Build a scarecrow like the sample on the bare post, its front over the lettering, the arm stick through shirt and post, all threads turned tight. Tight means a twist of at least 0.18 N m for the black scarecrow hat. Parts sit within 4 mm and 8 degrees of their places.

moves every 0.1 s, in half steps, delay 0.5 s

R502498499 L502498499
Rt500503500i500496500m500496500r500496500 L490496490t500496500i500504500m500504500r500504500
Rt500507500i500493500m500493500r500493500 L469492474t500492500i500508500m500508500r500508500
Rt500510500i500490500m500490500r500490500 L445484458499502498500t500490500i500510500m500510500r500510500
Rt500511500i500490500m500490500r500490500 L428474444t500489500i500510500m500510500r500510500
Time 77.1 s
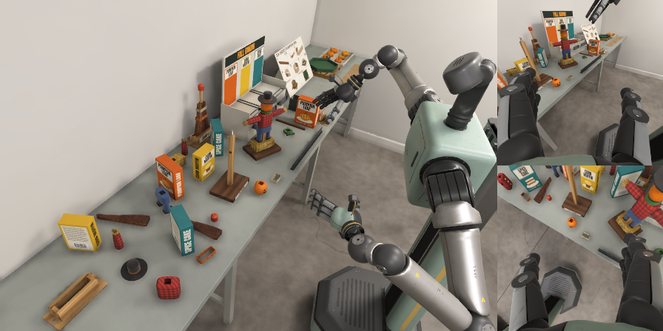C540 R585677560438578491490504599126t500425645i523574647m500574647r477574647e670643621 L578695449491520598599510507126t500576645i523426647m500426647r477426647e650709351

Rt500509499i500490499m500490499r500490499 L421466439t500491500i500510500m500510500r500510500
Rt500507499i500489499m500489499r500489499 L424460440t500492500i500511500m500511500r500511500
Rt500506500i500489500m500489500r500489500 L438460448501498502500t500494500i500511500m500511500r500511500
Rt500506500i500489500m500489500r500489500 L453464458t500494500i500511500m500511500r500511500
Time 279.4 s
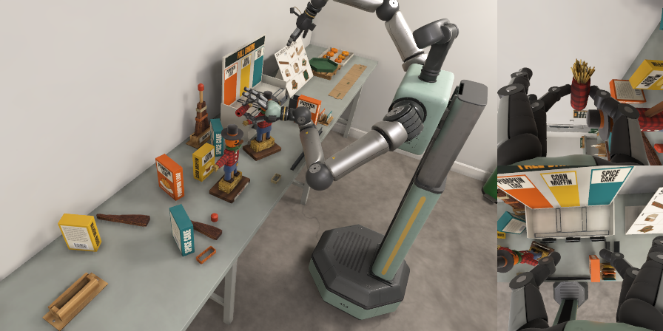C540 R562652690462591519547501588061t500459645i523602629m500539647r477602629e662602665 L505682566401500515500600500023t500522644i523422645m500481646r477421645e576707488

L503546498e544526495
L502518496e516508495
Le502500499
hold
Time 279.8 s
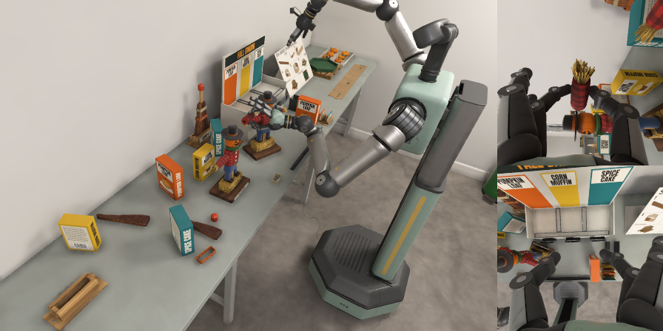C540 R562652690462591519547502588061t500459645i523602629m500539647r477602629e662602665 L513706579401500514500600499023t500522644i523422645m500481646r477421645e596729499

hold
hold
hold
hold
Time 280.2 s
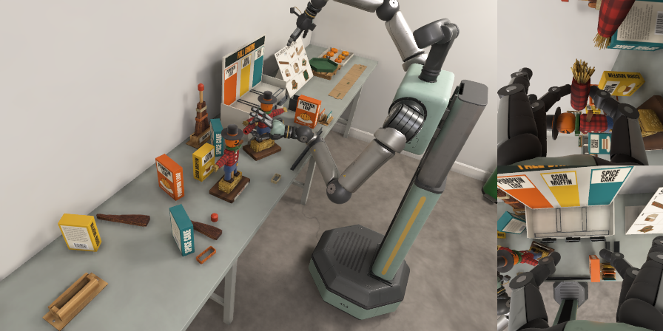C540 R562652690462591519547501588061t500459645i523602629m500539647r477602629e662602665 L513713578401500514500600500023t500522644i523422645m500481646r477421645e602733499

hold
L499498498
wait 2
L497514488498500497500t500480491i500501500m500528488r500501500
L494530478496498493500
L490534471
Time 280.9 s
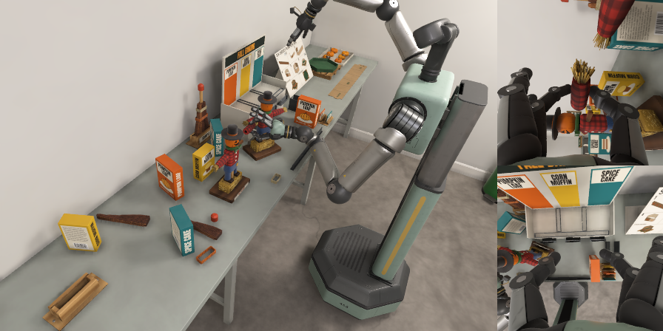C540 R562652690462591519547501588061t500459645i523602629m500539647r477602629e662602665 L513712578401500514500600500023t500522644i523422645m500481646r477421645e602733499

L490526471501500497500
L489514474
L491504477
L492498482
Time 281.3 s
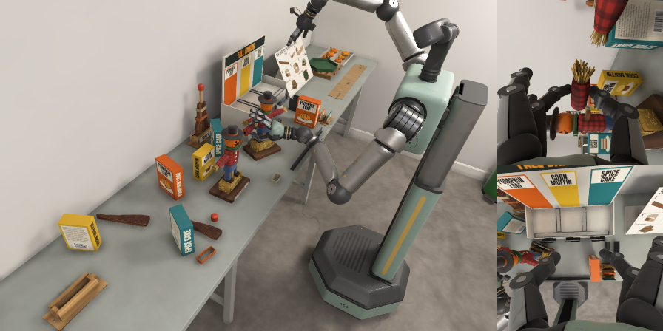C540 R562652690462591519547501588061t500459645i523602629m500539647r477602629e662602665 L512716576401503514502600498023t500521644i523423645m500480646r477422645e602733497

L492498482
L487500473500498500500
L480502465
L478502462500498500500e487484470
